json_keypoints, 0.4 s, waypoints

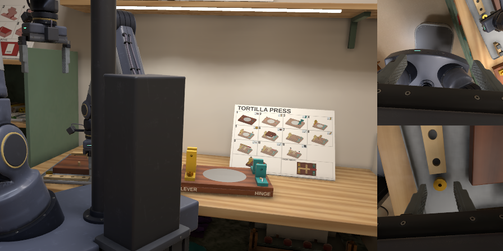R 373 -265 41, 0 0 -100, 60 -80 0, 44. L 304 -53 403, 0 0 -100, 0 -100 0, 110. Base. Camera -648 466 436, 62 -76 -17, -77 -64 4
{"right": {"points": [372.9, -264.3, 161.1, 353.5, -238.9, 41.0, 391.9, -290.5, 41.1]}, "left": {"points": [304.4, -53.0, 523.5, 304.1, -117.8, 403.4, 304.1, 12.2, 403.6]}, "base": [0.0, 0.0, 0.000]}

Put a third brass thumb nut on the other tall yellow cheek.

{"right": {"points": [371.4, -265.2, 141.9, 352.9, -239.1, 21.8, 390.9, -291.0, 21.9]}, "left": {"points": [304.9, -53.0, 523.4, 304.8, -117.8, 403.3, 304.8, 12.2, 403.5]}}
